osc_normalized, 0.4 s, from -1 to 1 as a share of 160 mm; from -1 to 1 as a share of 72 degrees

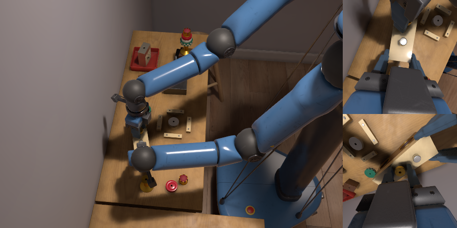R 599 95 120, 0 0 -100, 32 95 0, 38. L 579 184 97, 12 -52 -85, -98 -22 0, 55. Base. Camera 450 777 1204, 3 -57 -82, -100 -5 0

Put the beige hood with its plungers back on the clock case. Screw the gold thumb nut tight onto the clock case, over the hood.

[-0.002, 0.002, -0.003, -0.001, -0.001, 0.169, 0.20, 0.000, 0.000, 0.000, 0.000, 0.000, 0.000, 0.03, 0.000, 0.000, 0.000]
